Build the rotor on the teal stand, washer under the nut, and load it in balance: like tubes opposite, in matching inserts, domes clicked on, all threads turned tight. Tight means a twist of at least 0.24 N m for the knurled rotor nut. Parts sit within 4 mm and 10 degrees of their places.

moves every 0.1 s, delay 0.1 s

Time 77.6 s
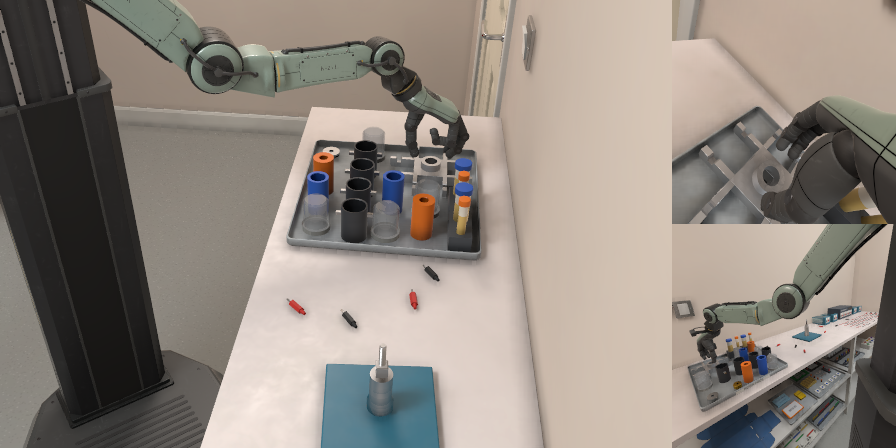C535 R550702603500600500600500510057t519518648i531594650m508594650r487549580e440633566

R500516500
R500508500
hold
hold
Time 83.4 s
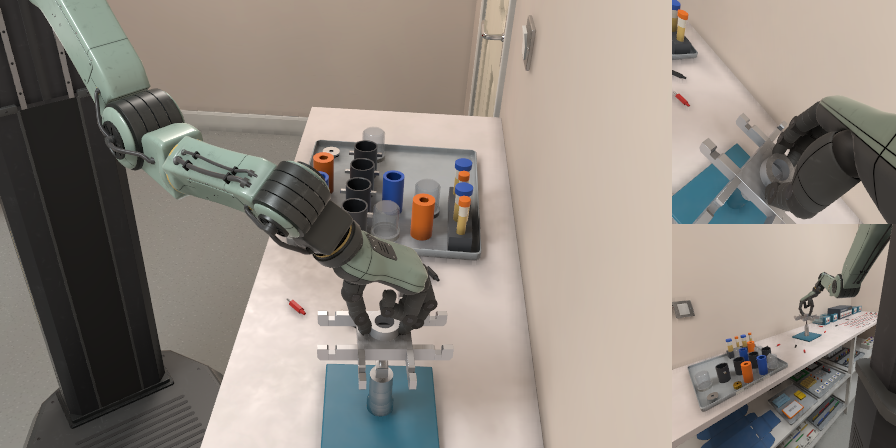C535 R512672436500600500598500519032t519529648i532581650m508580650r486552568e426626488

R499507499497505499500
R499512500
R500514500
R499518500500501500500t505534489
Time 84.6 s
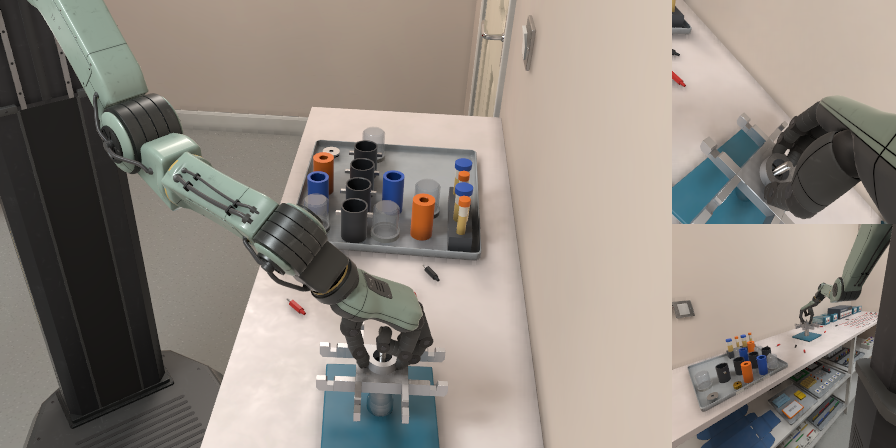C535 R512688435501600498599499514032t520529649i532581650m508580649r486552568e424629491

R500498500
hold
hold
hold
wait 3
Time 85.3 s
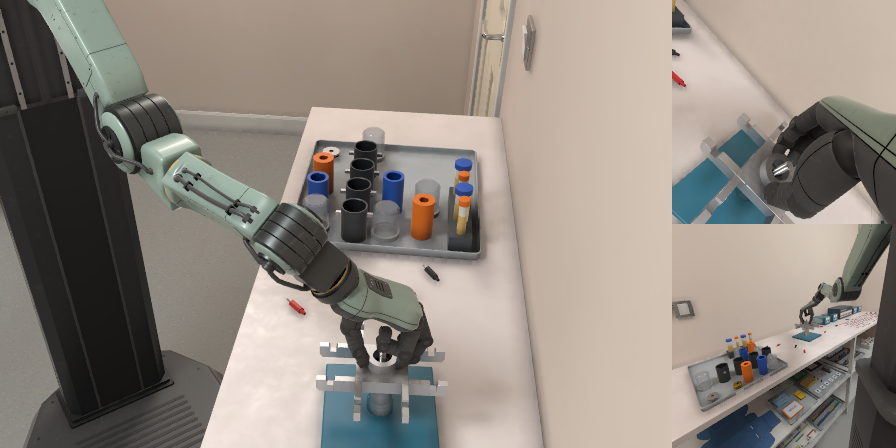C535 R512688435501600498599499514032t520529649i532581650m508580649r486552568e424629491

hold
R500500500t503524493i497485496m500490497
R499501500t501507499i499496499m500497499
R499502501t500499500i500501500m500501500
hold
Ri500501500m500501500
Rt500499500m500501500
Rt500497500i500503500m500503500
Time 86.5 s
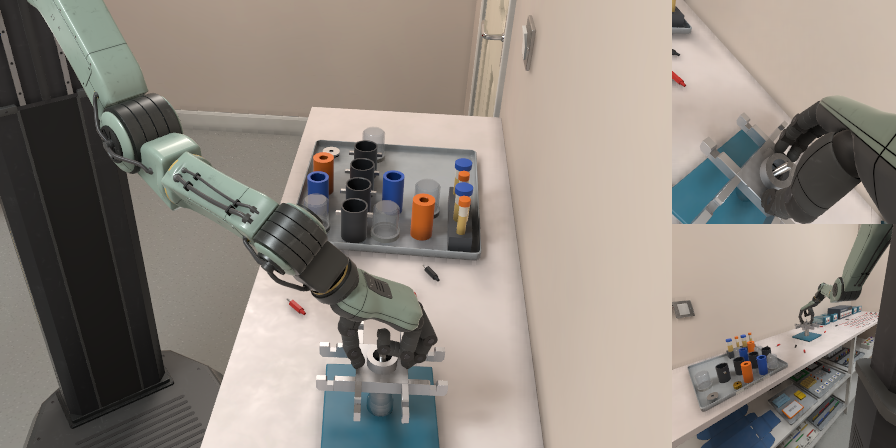C535 R512688435501600498599499514055t520518649i531593650m508592650r487548574e424629491

Rt500501500r500500505
Rt500503500
Ri500498501
Ri500496501r500500501
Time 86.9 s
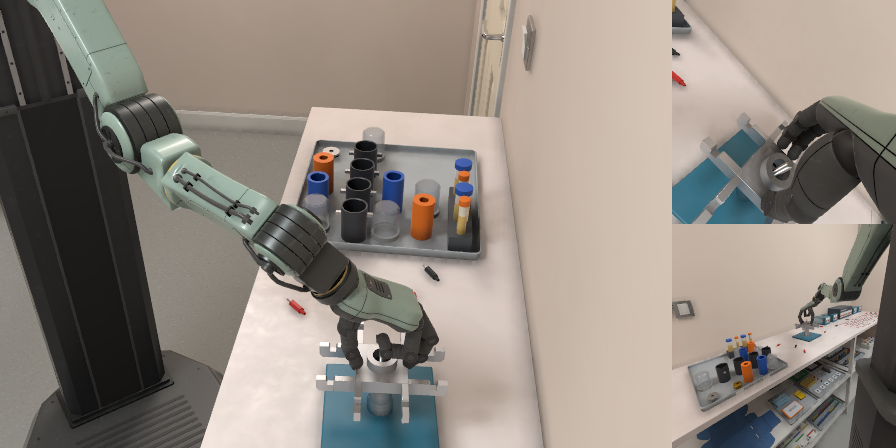C535 R512688435501600498599499514056t520519649i530597649m508592650r487548579e424629491

Rt500504500i500499501m500499500
Rt501512499i500496500m500494499r500500498
Rt501514498i500495499r500500496
R500498501t500507499i500497499m500498499
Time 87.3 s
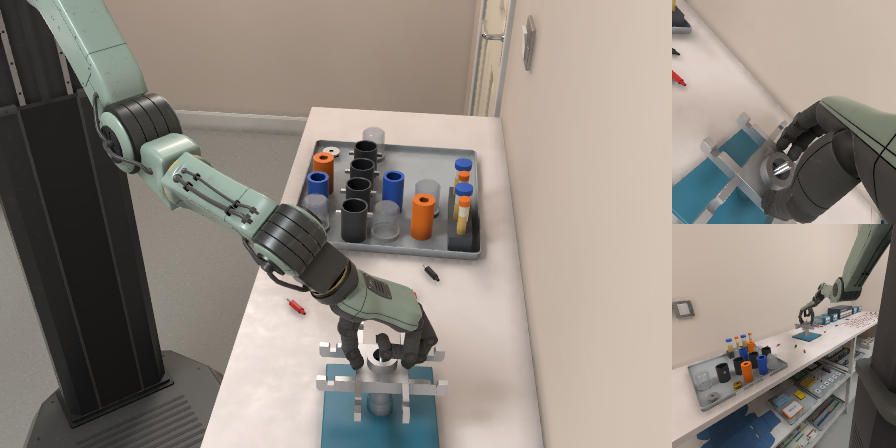C535 R512688435501600498599499514047t520526648i530595650m508587649r487548577e424629491

R499489504m500501500r500500496
R499479510500501500500t500504500i500496500m500498500r500500497
R498480524500504500500t500492501i500500501m500505501r500500505
R496488536501507500500m500505501r500500506
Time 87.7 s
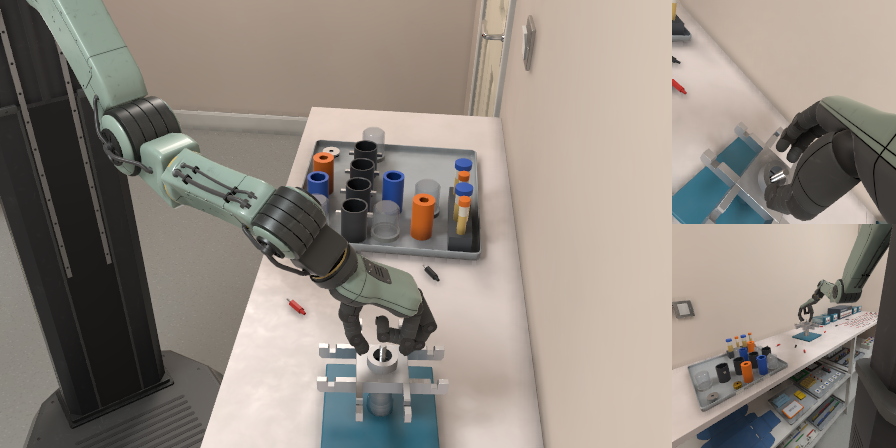C535 R511682438501600498599499512041t520529648i530591650m508587649r487548574e424631493

R496495546501508500500t500492501
R495500552500509500500
R494503555500509500500
R494503556501510501500
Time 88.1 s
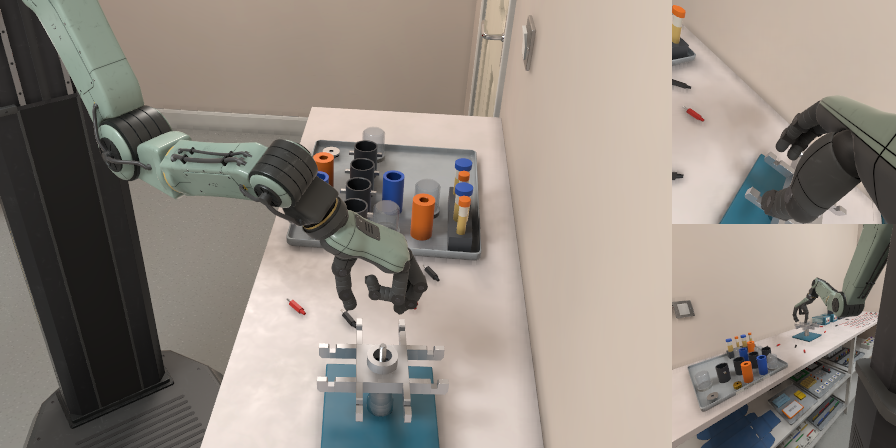C535 R509680459501600498600499499053t519520649i530593650m508592650r487548580e417643508

R495502556501510501500
R495503555501509500500
R495503555500509500500
R494503555500510500500
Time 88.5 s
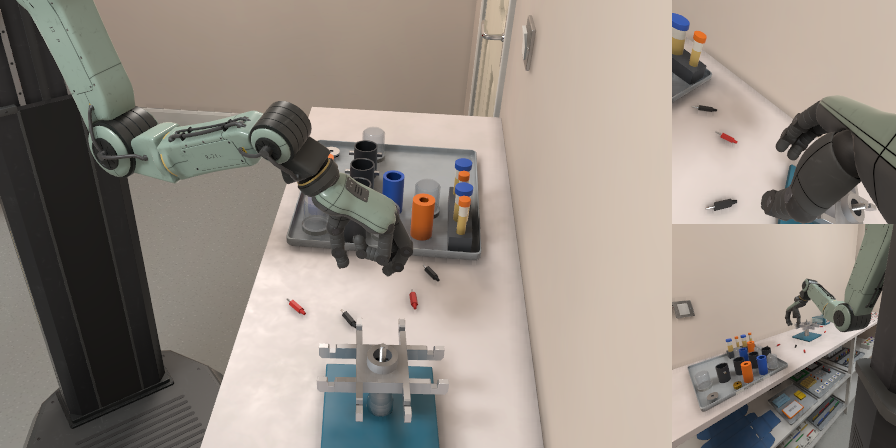C535 R507681486501600498598499482054t519520649i530593650m508592650r487548580e405653528

R494502555501510500500
R495502555501509500500
R495502554501509500500
R495503554501509501500
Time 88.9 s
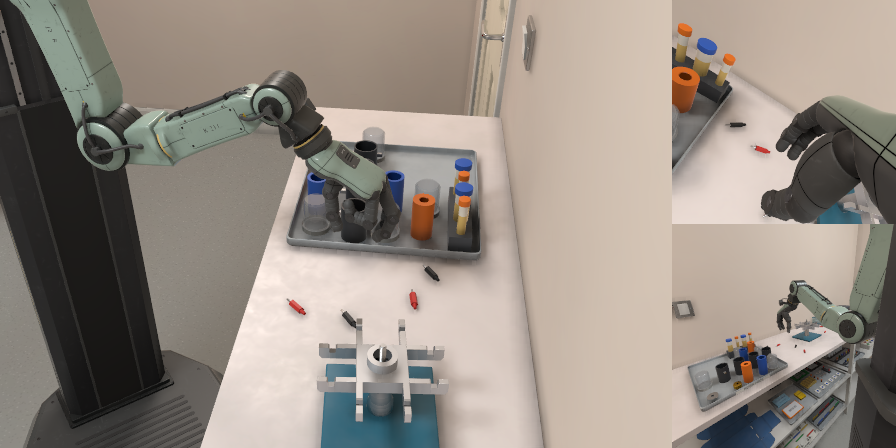C535 R505682508501600498595498469054t519520649i530593650m508592650r487548580e399656536

R494503554501509501500
R494502555501510500500
R495502555501510500500
R495502555501509500500
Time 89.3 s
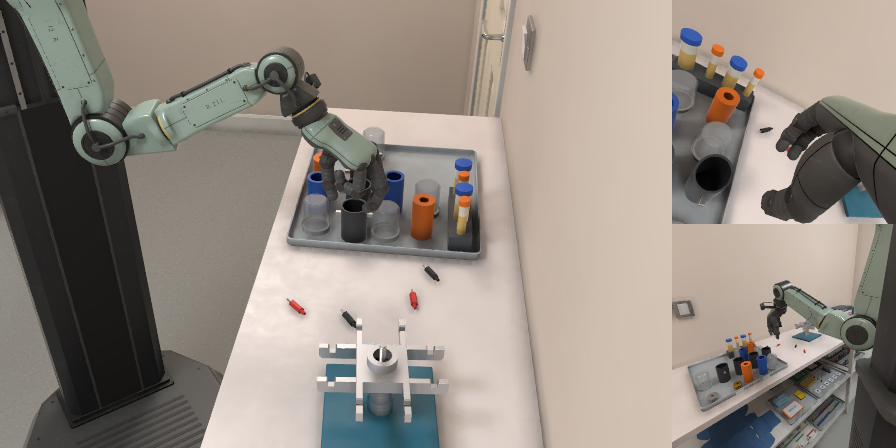C535 R503683535501600498589499454054t519520649i530593650m508592650r487548580e393657544

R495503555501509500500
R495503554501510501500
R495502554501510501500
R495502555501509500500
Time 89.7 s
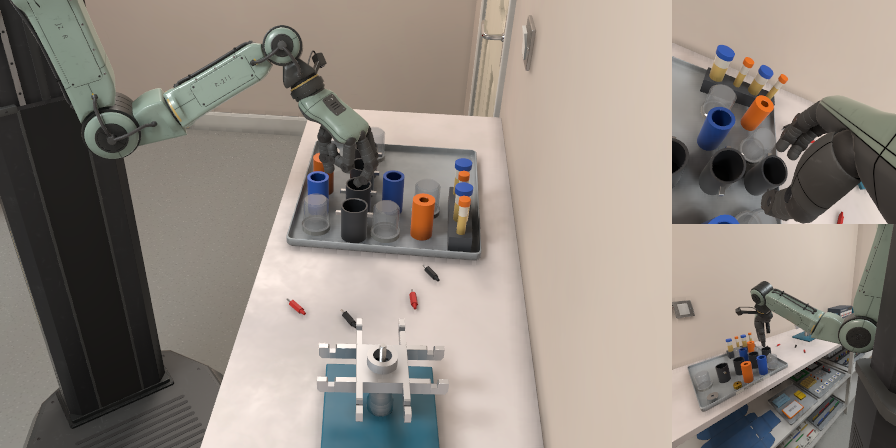C535 R501684559500600498580499441054t519520649i530593650m508592650r487548580e396656550

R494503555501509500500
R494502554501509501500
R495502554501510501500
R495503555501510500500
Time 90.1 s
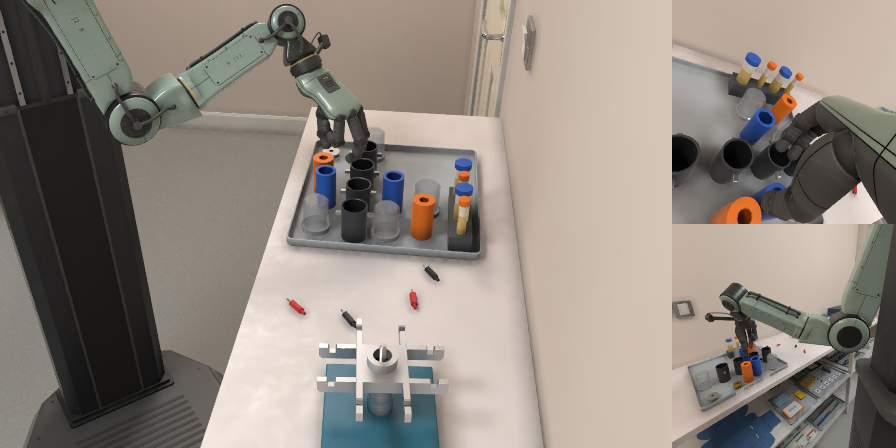C535 R499685580500600499572499431054t519520649i530593650m508592650r487548580e401655557

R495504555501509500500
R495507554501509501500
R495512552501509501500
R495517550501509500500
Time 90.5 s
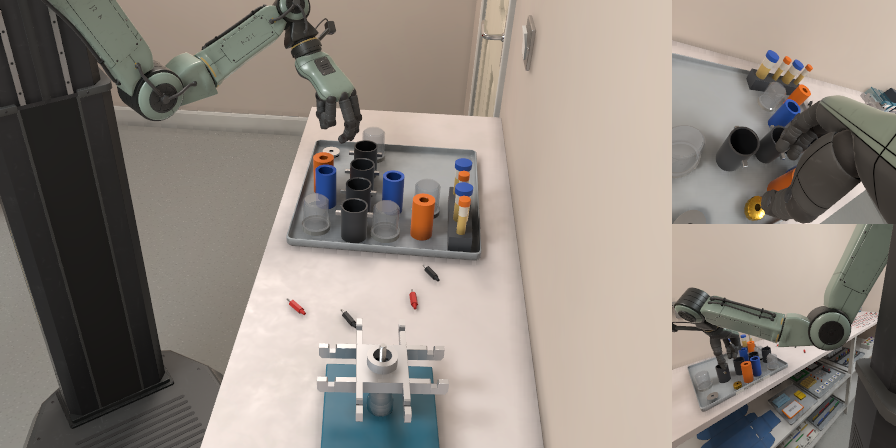C535 R497688605500600499561499421054t519520649i530593650m508592650r487548580e409649571

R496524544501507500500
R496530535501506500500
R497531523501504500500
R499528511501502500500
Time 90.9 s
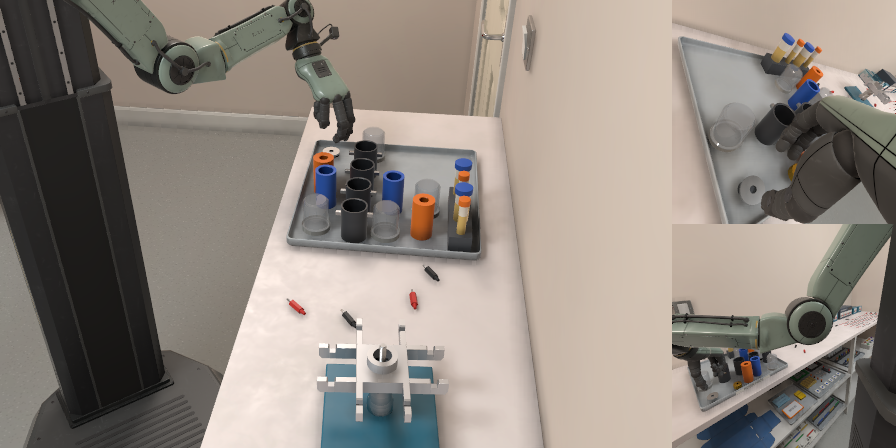C535 R495699623501600499552499414054t519520649i530593650m508592650r487548580e415642584

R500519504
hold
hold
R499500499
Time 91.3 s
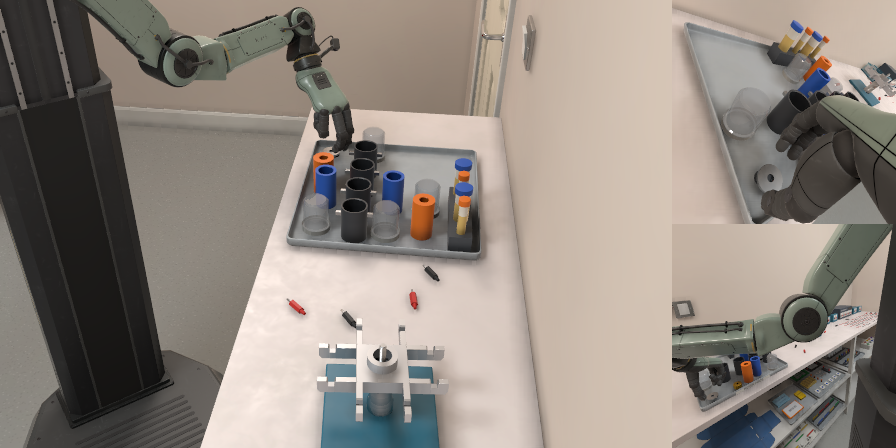C535 R495706625501600499551499414054t519520649i530593650m508592650r487548580e417640587

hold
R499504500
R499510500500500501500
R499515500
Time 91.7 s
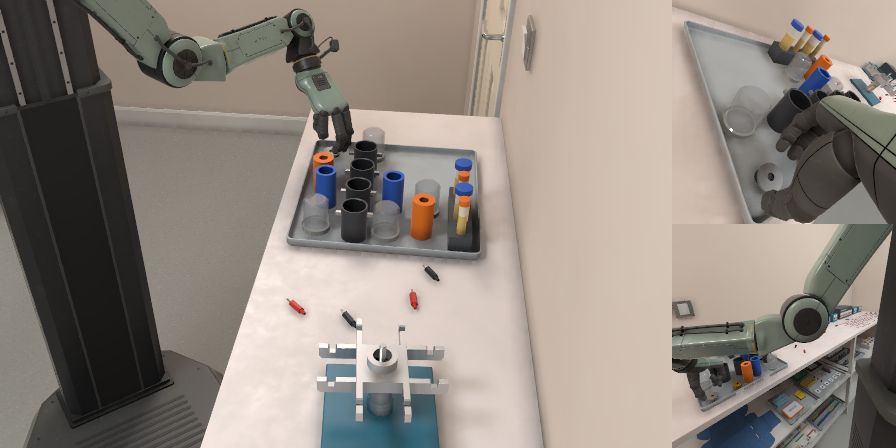C535 R495708624500600500551500414054t519520649i530593650m508592650r487548580e417640587

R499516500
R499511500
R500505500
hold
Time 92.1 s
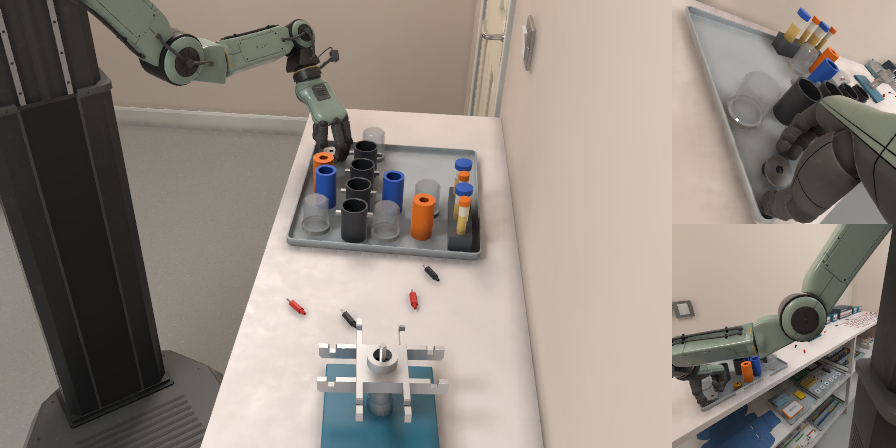C535 R494713625500600500551500414054t519520649i530593650m508592650r487548580e417639587

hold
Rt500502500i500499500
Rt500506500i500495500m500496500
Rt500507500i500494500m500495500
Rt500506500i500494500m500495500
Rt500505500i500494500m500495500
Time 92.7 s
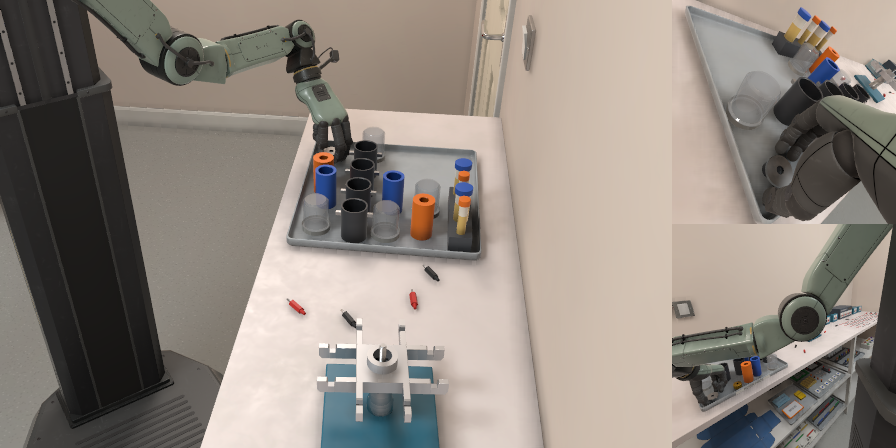C535 R494713624500600500551500414045t519525649i530588650m508589650r487548580e417639587

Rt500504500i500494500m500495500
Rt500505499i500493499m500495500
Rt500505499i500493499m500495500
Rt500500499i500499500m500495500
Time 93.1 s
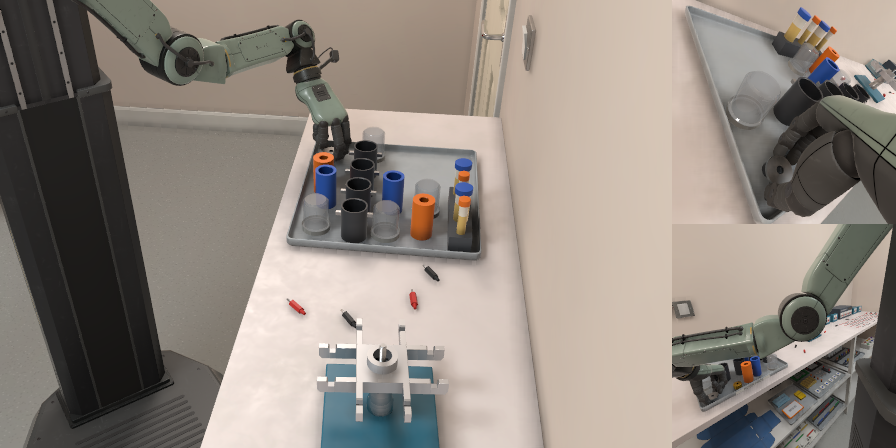C535 R494713624500600500551500414034t519529649i530582650m508583650r487548580e417639587

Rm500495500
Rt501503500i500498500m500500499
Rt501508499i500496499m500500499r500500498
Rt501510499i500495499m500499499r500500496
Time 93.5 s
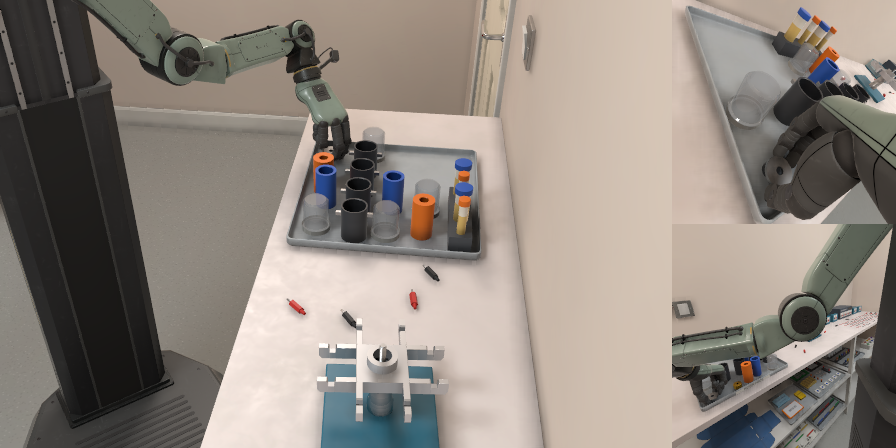C535 R494713624500600500551500414033t519528648i531581650m508579650r487548580e417639587

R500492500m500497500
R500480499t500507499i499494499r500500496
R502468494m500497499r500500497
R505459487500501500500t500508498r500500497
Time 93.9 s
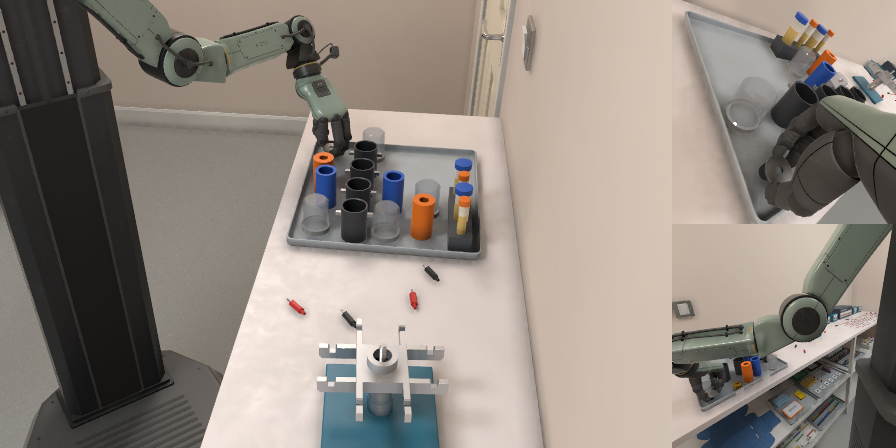C535 R495709624500600500551500414031t519530649i531581651m508580650r487549575e417640587

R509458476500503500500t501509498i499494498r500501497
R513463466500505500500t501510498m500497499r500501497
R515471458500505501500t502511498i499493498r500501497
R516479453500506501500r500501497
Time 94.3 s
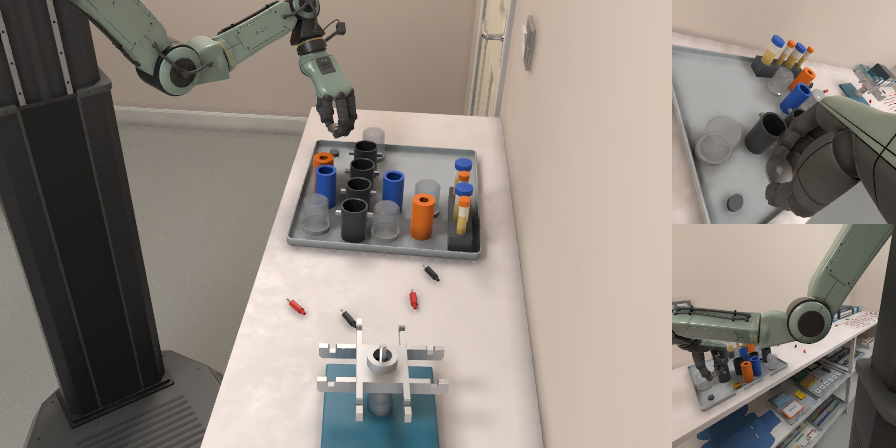C535 R499690612500600501547500412030t519530649i531580650m508579650r487550571e417643579

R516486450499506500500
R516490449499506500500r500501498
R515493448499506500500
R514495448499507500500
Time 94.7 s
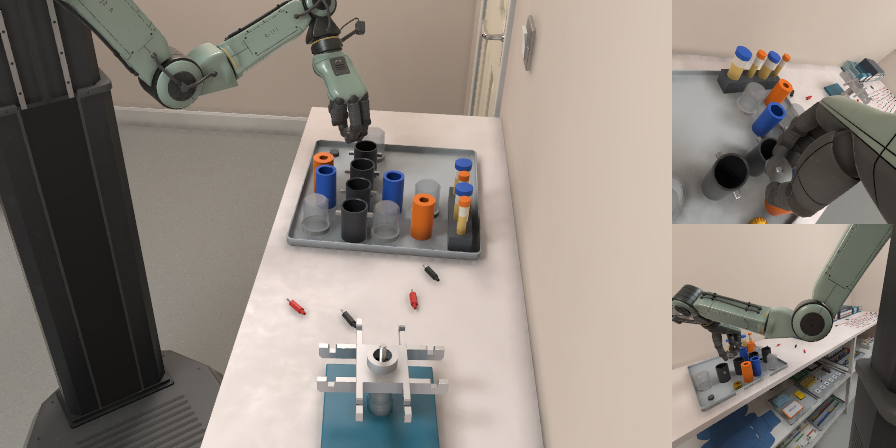C535 R506684590499600501539501408030t519530649i531580650m508579650r487551568e420645570

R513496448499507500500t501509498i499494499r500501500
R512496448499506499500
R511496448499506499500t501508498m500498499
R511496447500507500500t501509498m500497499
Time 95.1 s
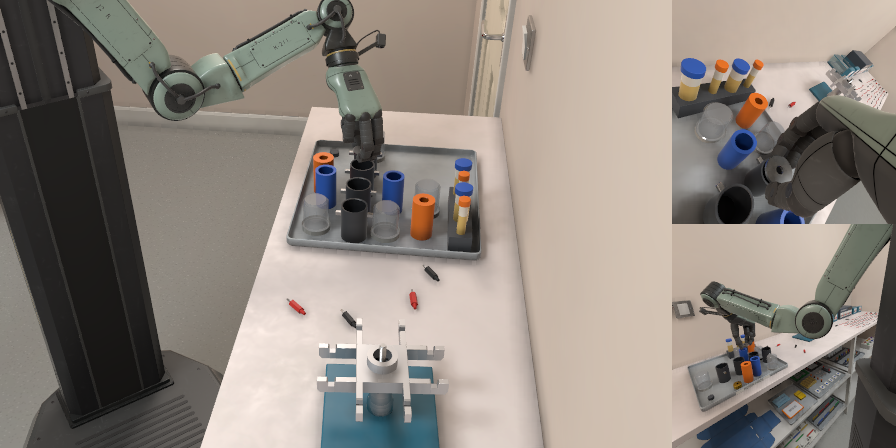C535 R511683567500600500529501404030t519530649i531580650m508579650r486552568e421646562

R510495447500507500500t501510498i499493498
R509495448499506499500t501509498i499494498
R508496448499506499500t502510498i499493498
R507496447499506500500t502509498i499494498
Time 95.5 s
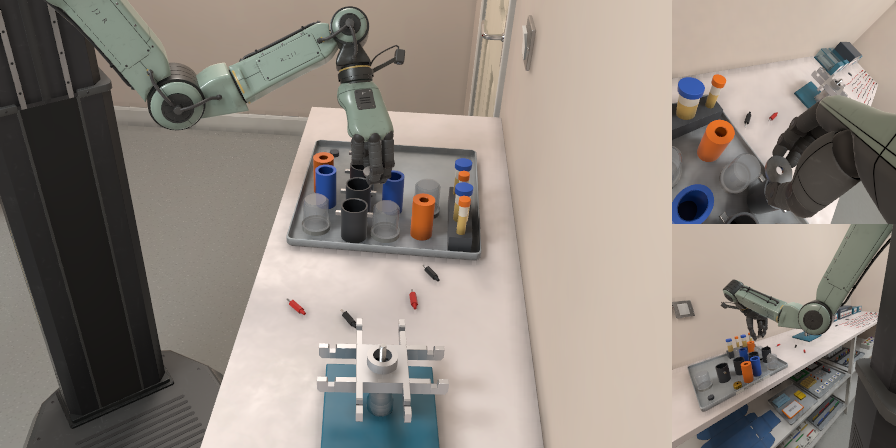C535 R515681544500600501520501402030t519530648i531580650m508579649r486552568e424646553

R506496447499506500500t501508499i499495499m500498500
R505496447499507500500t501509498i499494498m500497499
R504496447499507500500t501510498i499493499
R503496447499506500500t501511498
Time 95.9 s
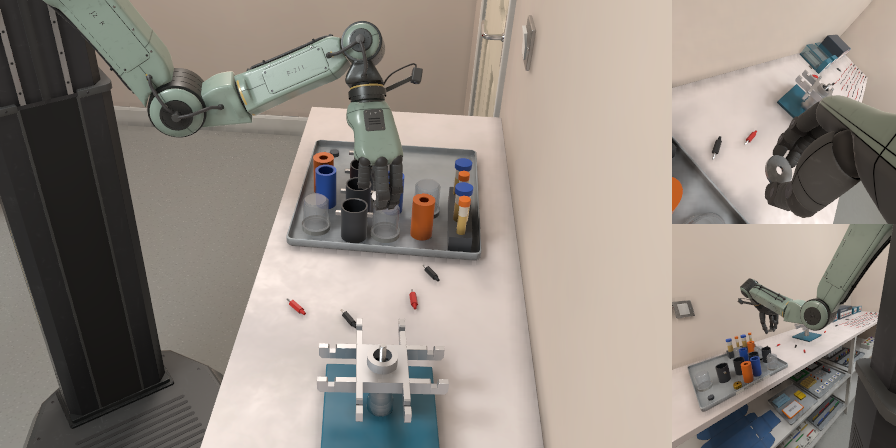C535 R517679520499600501510501400030t519530649i531580650m508579650r486552568e428645545

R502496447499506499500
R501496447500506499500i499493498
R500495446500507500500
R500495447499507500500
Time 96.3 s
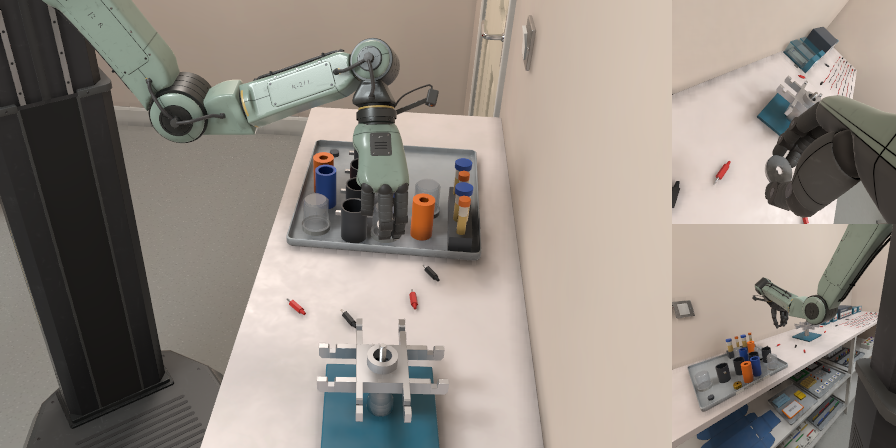C535 R518678499500600501502501400030t519531649i531580650m508579649r486552568e431643538

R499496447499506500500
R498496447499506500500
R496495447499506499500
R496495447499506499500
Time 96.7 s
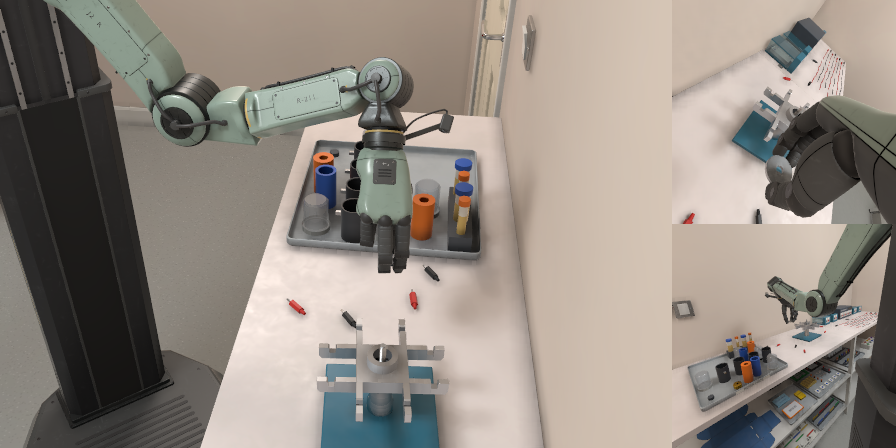C535 R517676473499600501491501400030t519530649i531580650m508579649r486552568e436638525

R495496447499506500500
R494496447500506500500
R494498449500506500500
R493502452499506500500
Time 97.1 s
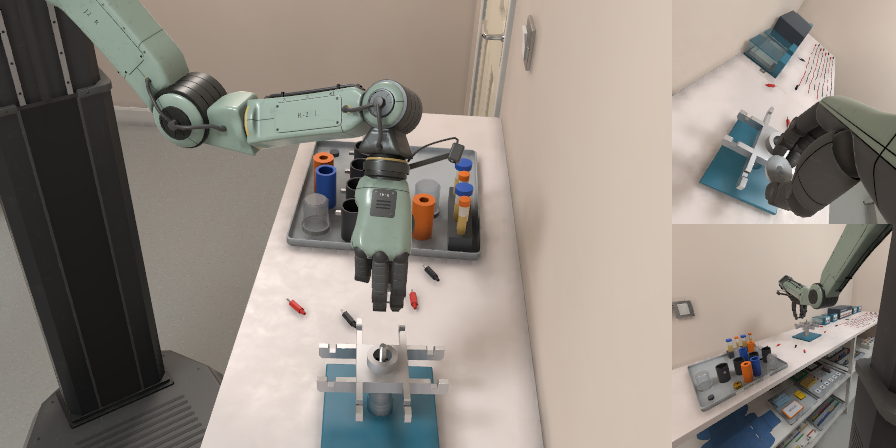C535 R514674449500600501481501402030t519530649i531580650m508579649r486552568e440631513

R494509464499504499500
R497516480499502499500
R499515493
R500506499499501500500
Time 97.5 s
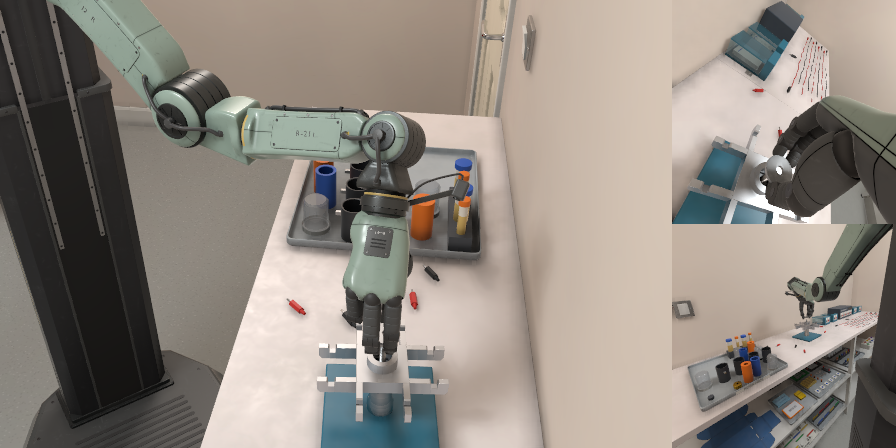C535 R512678436500600501476501403030t519530649i531580650m508579649r486552568e441628508

hold
Rt502507499i499495499m500498500
hold
R499503501499500500500
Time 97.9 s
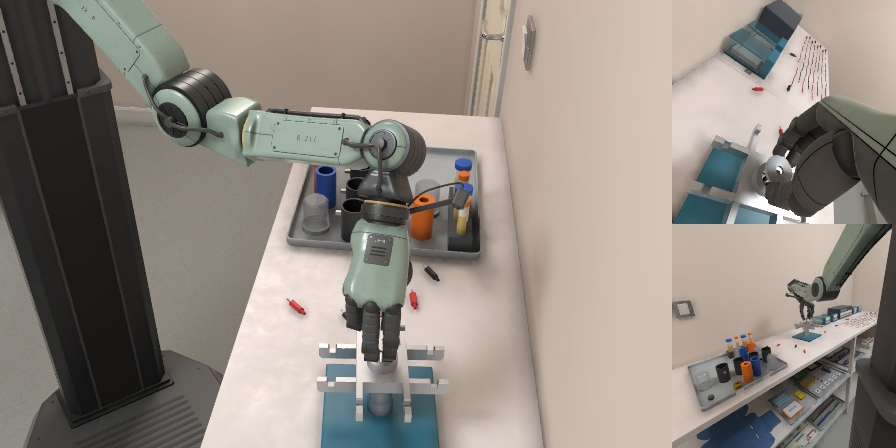C535 R512680435500600501475501403031t519530649i531580650m508579650r486552568e441627508

R498507502499500501500t501508498
R499511502499500502500
R500514501
R500511500
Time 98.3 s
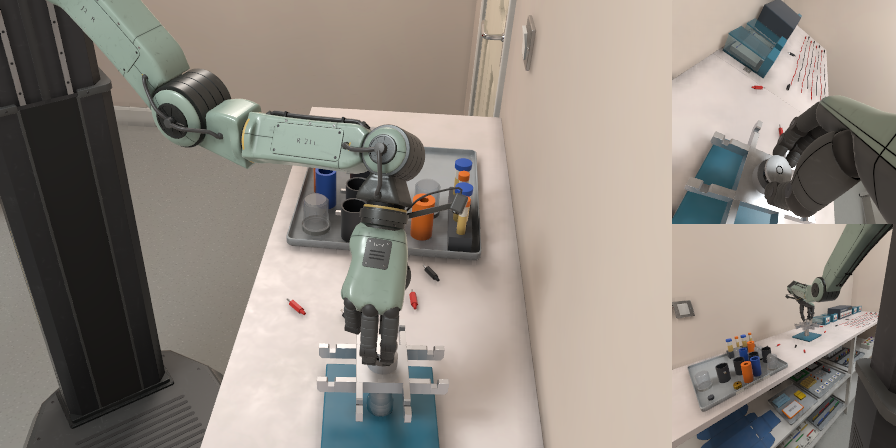C535 R511682436498600499475499403031t520530649i531581650m508579650r486552568e441628509

R500505500
Rt500509499i499494499
Rt500510498i499493498
Rt500511498m500498500
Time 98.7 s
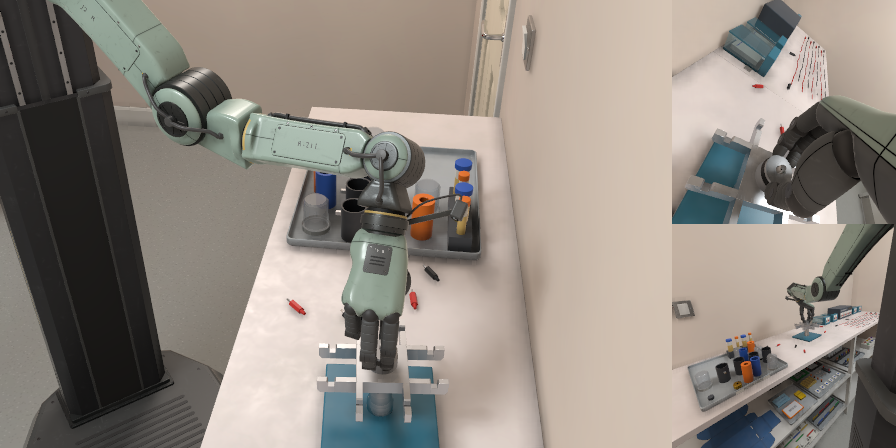C535 R511684435498600499475498403031t520530649i531580650m508579649r486552568e441628509

R500500501
R500494501t501511498
R500488500t502511498
R499485500t502507499i500495499m500498499
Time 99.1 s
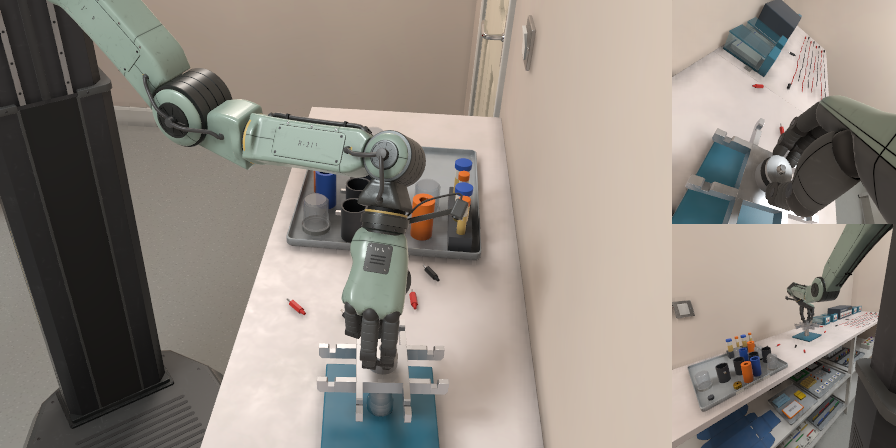C535 R512683436498600499475499403030t519530649i531580650m508579650r486552568e441628509

R499488500
hold
hold
hold
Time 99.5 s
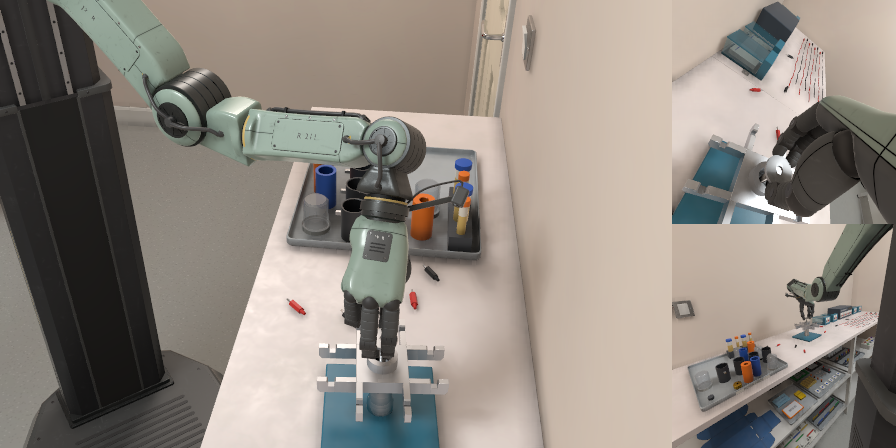C535 R511679436498600499475499403031t519530649i531580650m508579650r486552568e441628509

hold
R500503500500500501500
R500507500
R501509500500500501500
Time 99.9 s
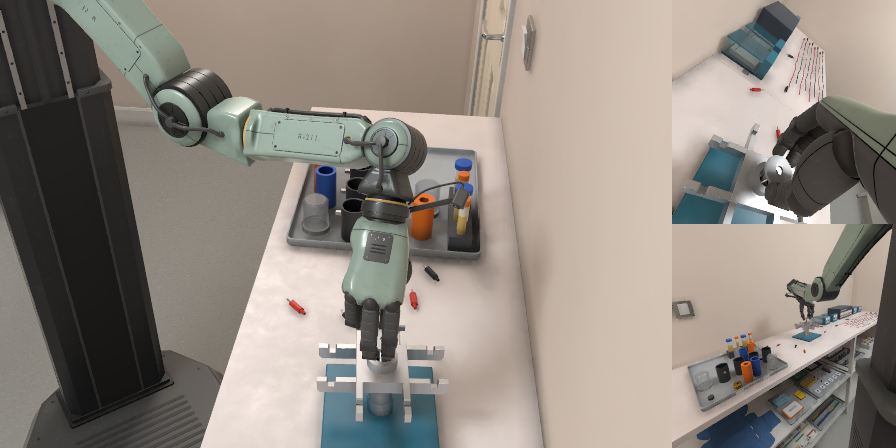C535 R511680436497600499475499403031t519530649i531580650m508579650r486552568e441627508

R501509500
R500509500
R500509500
R500506500
